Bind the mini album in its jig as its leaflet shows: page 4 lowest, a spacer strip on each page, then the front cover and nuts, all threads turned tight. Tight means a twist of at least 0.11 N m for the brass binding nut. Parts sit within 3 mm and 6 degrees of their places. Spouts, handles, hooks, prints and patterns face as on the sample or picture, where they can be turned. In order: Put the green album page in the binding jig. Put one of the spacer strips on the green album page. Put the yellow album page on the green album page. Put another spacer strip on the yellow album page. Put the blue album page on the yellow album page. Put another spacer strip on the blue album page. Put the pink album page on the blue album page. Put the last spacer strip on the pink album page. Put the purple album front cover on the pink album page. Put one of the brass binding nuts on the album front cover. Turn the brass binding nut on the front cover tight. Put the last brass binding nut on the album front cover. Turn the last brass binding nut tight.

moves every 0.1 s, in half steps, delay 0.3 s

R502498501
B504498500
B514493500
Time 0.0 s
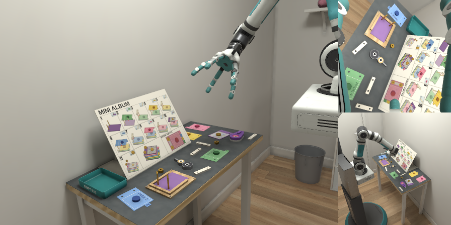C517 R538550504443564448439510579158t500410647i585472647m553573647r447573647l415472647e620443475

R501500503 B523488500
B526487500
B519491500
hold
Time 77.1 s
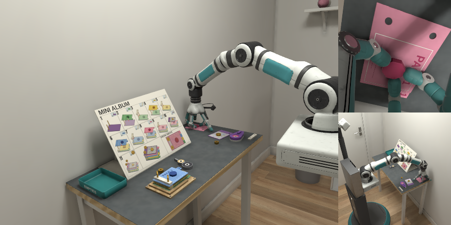C517 R526635613500600500405500468025t500479632i612463630m512516633r488517633l390465632e580529537

Ri494502505
Rl499500500
R501490498i497501502
R501476498
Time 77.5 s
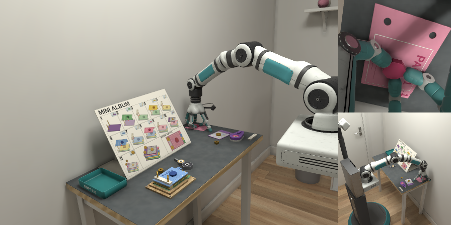C517 R526635613500600500405500468025t500480632i605466636m512516632r488517632l400468640e580529537

R502454494502500501500l500500499
R503434486504502501500l502500501
R502420469507508505500l504501502
R502420448508514507500l505502503
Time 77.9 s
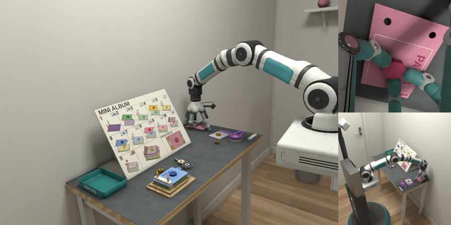C517 R526630612500600500405500468025t500480632i599468641m512516633r488517632l398467638e580526536

R501436424511522510500
R504462406512528515500m498498498l505501503
R502482393512534519500
R497492384512538521500
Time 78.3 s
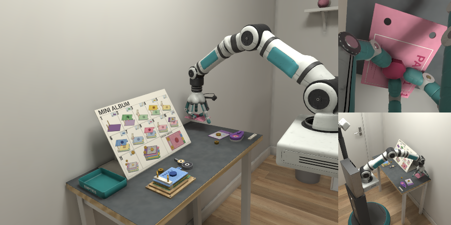C517 R526615602495600507403496478025t500480632i598468641m512516633r488517632l403469641e585507525

R492498378508540524500
R490500380504542525500i503499498r502496498l502501501
R485500380498542525500t500504498m497497498l502501501
R481500381492540523500i502499498l503501501
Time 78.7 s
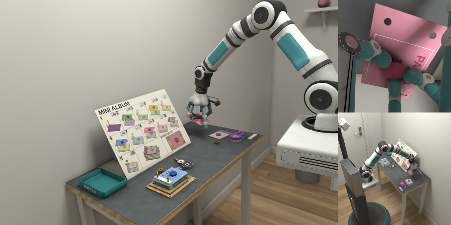C517 R525612578482597519402481504024t500480632i598468641m512516632r488517632l407469643e591489507

R480500383487540519500i501500499l503501501
R478500384481540517500
R475498385478540513500
R475498385477540511500
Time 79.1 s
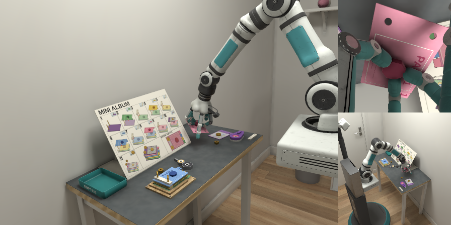C517 R521613552473594523412467534024t500480632i598468642m511515632r488517633l410470644e595482494

R473498384475542506500
R471498386473542499500
R468498387473540493500
R465498388474542489500
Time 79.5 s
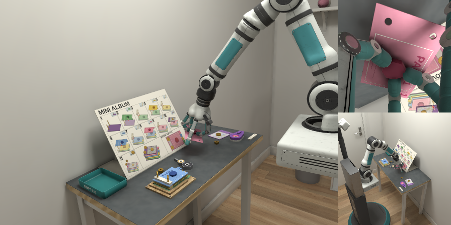C517 R515612527472595516430468564024t500480632i596469643m511515632r488517633l411471645e596480485

R463498389478542486500
R458498390481542483500
R454498390484538479500
R451498393488532481500
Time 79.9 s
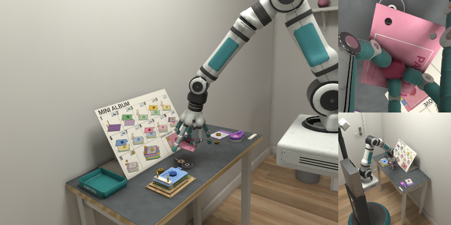C517 R508613502483598507452486587024t500480632i596469643m511515632r487517633l411471645e591481479

R452502402493522485500
R458504415497514490500
R468510435498508495500
R481514459
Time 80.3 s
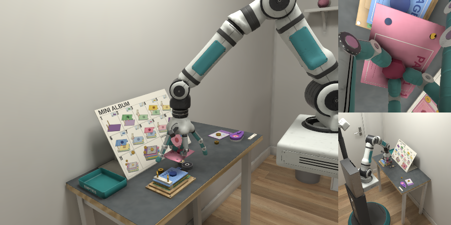C517 R498613479498600501473498596024t500480632i596469643m511515632r487517633l411471645e579486472

R492512480498500499500
R498504493
hold
hold
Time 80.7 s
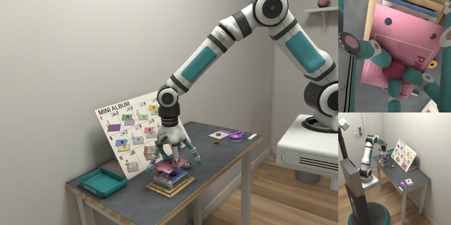C517 R493616469501600501477499597024t500480632i596469643m511515632r487517633l411471645e574490469

hold
hold
R503498503
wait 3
R502502501500498500500
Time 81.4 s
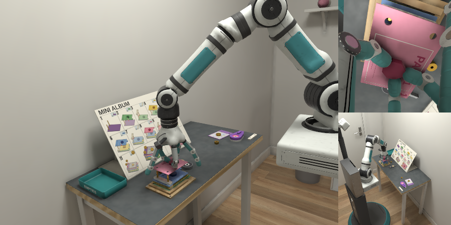C517 R493616469500600500477500597024t500480632i596469643m511515632r487517633l411471645e573490469

R499506502499496497500
R499506502
R502504501
hold
hold
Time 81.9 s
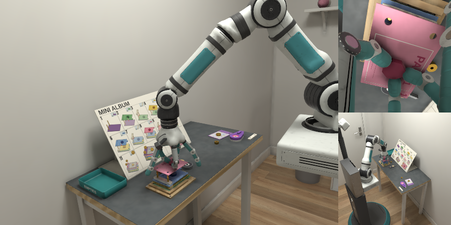C517 R493617469502600500475500597024t500480632i596469643m511515632r487517633l411471645e572491469

R502498501
Rt500505497m499497498
hold
R503500499
R501502498
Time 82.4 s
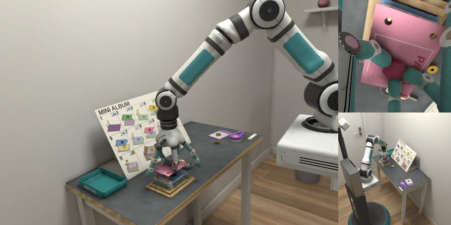C517 R493618469502600500475500597024t500480632i596469643m511515632r487517633l411471645e572492469

R501506498
R502506501
R504504501
hold
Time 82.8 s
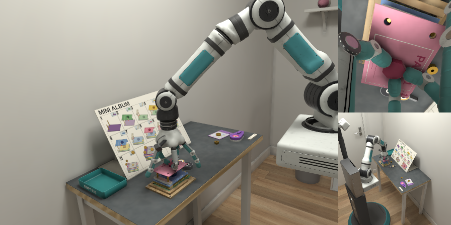C517 R493618469502600500475500597024t500480632i596469643m512515632r488517633l411471645e571492469

hold
hold
R502504501502502501500
R503510499503504499500m498498499r503495497
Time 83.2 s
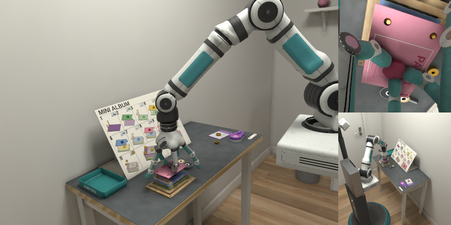C517 R493620469502600500475500597024t500480632i596469643m512515632r488517633l411471645e571492469

R503516499
R502518501
R504516501
R504510501
R502506501
